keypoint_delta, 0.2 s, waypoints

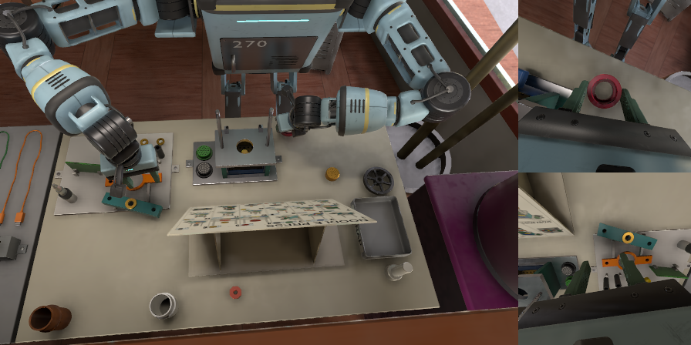R -261 723 327, 0 100 0, -97 0 -25, 54. L 126 832 573, -10 91 41, 97 0 25, 58. Base. Camera 866, 3 90 44, 100 -4 0

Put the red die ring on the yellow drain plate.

R500500500 L485465506491500498510500503 B500500500
